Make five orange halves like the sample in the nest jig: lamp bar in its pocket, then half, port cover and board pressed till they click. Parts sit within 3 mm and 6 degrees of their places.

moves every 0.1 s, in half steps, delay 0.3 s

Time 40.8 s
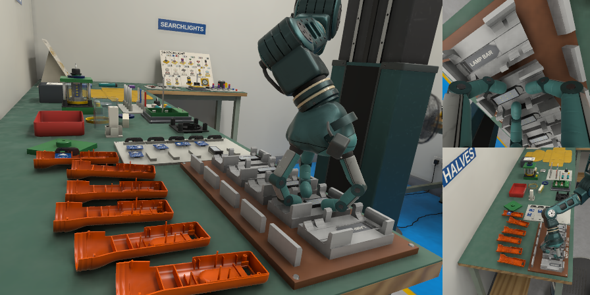C515 R535550359500600500417500556036t500473637i522513636m477513636e545473427

R455484596500558500500
R448496610500566500500
R446500612500570502500
R446502612506570498500
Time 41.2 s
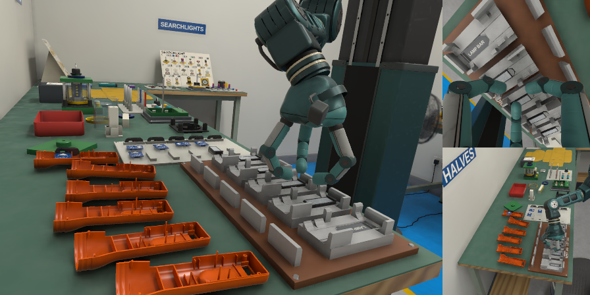C515 R531542367500600500428500569036t500473637i522513636m477513636e550474437

R446502610512570490500
R444502610512570486500
R444502610508570488500
R444502614504570494500
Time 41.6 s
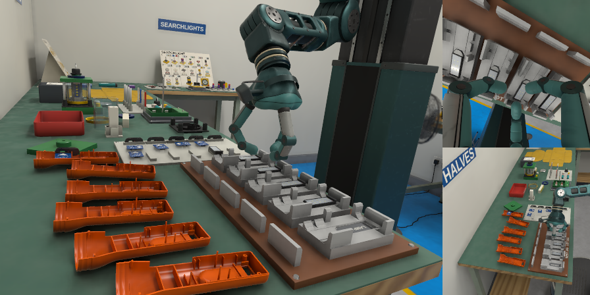C515 R520541391502600500470501595036t500473637i522513636m477513636e564472448

R446502614502568500500
R451502606502564508500
R459502589504554514500
R470502565506540514500
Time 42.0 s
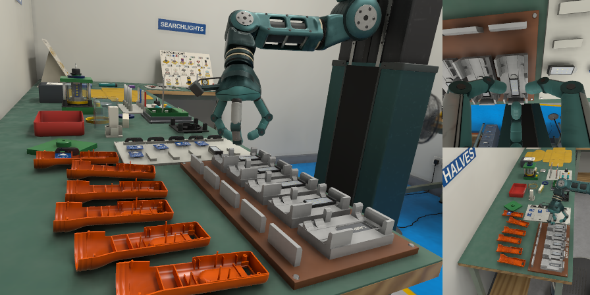C515 R508541414512599500521497598036t500473637i522513636m477513636e570471439

R481500539506524512500
R491500520506512510500
hold
hold
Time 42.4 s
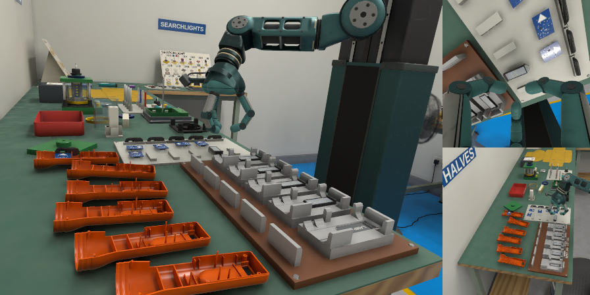C515 R500541433504600498558500581036t500473637i522513636m477513636e570471430

hold
R490526500t500503500i499499500m502499500
R482550503t500503499i497498499m503498499
R482552503t500502500i499499500m502499500
